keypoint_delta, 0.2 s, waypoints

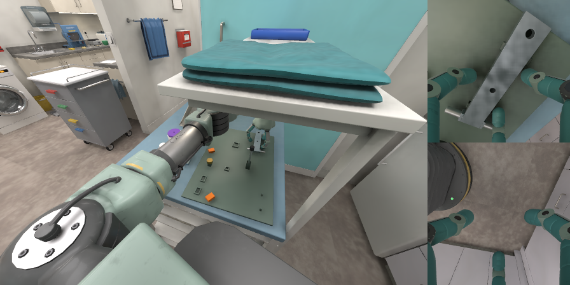R 480 425 -160, 0 100 0, 81 0 -59, 70, tips 0 -43 147, 38 22 147, -37 21 147. L 221 454 548, 0 100 0, 75 0 66, 63, tips 0 39 146, 34 -20 147, -34 -20 146. Base. Head 34 40. Camera 481, 0 65 76, 100 0 0

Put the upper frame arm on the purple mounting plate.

R500500500504500497496500503t500500500i499500499m500500500 L500500500484500485517500515t500488500i490506500m510506500 B500500500
